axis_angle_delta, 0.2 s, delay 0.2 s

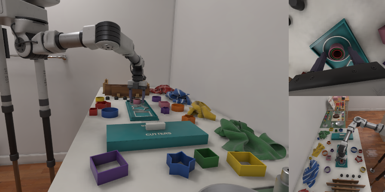R 625 337 33, 0 0 -100, 100 0 0, 67. Base. Camera 885 -621 272, -21 95 -21, 97 23 4

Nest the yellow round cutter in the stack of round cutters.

position: -0.7 -0.1 2.5
base: 0.0 0.0 0.0
